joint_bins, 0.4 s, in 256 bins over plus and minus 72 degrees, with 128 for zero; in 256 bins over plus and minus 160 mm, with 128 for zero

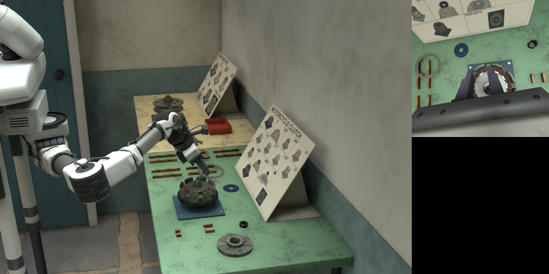R joints 72 94 -78 125 76 -73 -129, 743 -38 135, 55 9 -83, 11 -99 -4, 27. Torso joints 614. Base. Camera 483 -1480 848, 17 91 -38, 98 -18 -1

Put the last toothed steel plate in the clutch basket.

105 126 123 116 124 133 128 64 128 128 128 128
